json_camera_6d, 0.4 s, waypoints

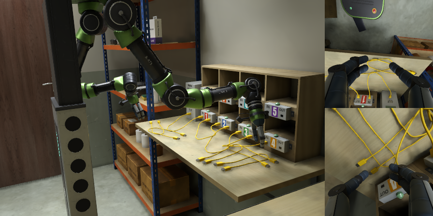R 425 144 1244, 22 93 29, 10 -32 94, 45, tips 0 -32 145, 12 31 146, -12 31 146. L -134 47 1652, 29 90 33, -42 -19 89, 46, tips 0 32 145, 12 -32 146, -12 -31 146. Base. Camera 1402, -5 -97 -23
{"right": {"position": [0.425, 0.144, 1.244], "rotation": [-0.970, 0.182, 0.161, 0.098, -0.316, 0.944], "gripper": 0.045, "thumb": [0.000, -0.032, 0.145], "index": [0.012, 0.031, 0.146], "middle": [-0.012, 0.031, 0.146]}, "left": {"position": [-0.134, 0.047, 1.652], "rotation": [-0.858, 0.399, -0.322, -0.422, -0.192, 0.886], "gripper": 0.046, "thumb": [0.000, 0.032, 0.145], "index": [0.012, -0.032, 0.146], "middle": [-0.012, -0.031, 0.146]}, "base": [0.000, 0.000, 0.000]}

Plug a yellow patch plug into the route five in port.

{"right": {"position": [0.420, 0.167, 1.199], "rotation": [-0.708, 0.136, 0.693, 0.611, -0.374, 0.697], "gripper": 0.045, "thumb": [0.000, -0.032, 0.145], "index": [0.012, 0.031, 0.146], "middle": [-0.012, 0.031, 0.146]}, "left": {"position": [-0.135, 0.047, 1.652], "rotation": [-0.858, 0.399, -0.322, -0.422, -0.192, 0.886], "gripper": 0.047, "thumb": [0.000, 0.033, 0.145], "index": [0.012, -0.032, 0.146], "middle": [-0.012, -0.031, 0.146]}, "base": [0.000, 0.000, 0.000]}
